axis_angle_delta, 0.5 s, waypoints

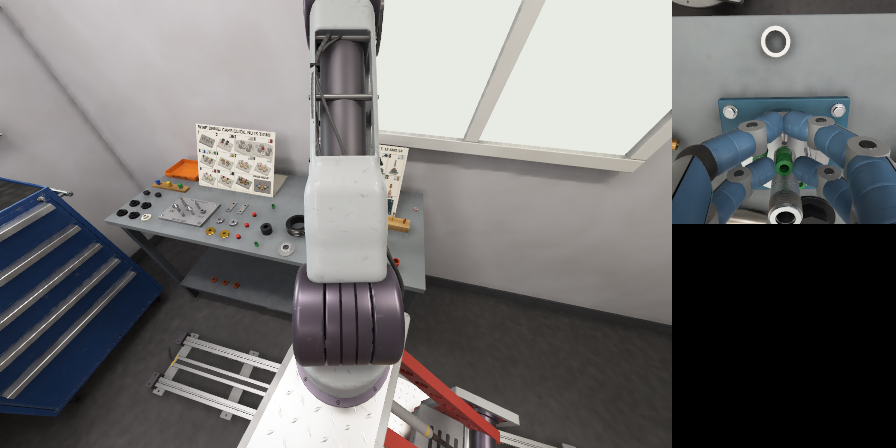R 376 -384 883, 0 -1 -100, 98 18 0, 0, tips 18 -6 146, 18 6 147, -18 13 146, -18 -14 146. Base. Camera 160 117 1518, 28 -63 -72, -91 -41 0

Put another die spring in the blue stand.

position: 0.0 -0.1 -1.4; rotation: -1.00 0.09 -0.04 0.1; thumb: 0.0 0.2 -0.1; index: 0.0 -0.5 -0.2; middle: 0.0 -0.4 -0.1; ring: 0.0 0.4 -0.2
base: 0.0 0.0 0.0
